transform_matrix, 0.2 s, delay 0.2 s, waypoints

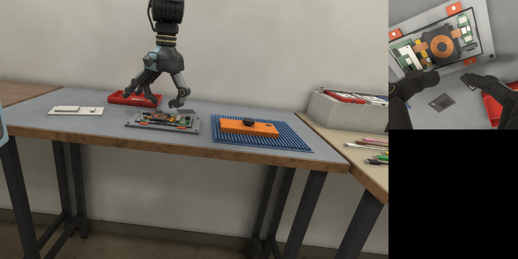R 581 -341 46, -1 0 -100, 61 79 0, 43, tips 0 -34 158, 30 125 157, 0 32 160, -30 125 157. Camera -128 -285 254, 90 -21 -37, -19 -98 10
matrix: -0.795 0.607 -0.005 0.581 0.607 0.795 0.002 -0.341 0.006 -0.001 -1.000 0.046; gripper: 0.043; thumb: 0.000 -0.034 0.158; index: 0.030 0.125 0.157; middle: 0.000 0.032 0.160; ring: -0.030 0.125 0.157

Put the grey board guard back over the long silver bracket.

matrix: -0.449 0.894 -0.008 0.625 0.894 0.449 -0.002 -0.394 0.002 -0.008 -1.000 0.045; middle: 0.000 0.032 0.161; ring: -0.030 0.125 0.156
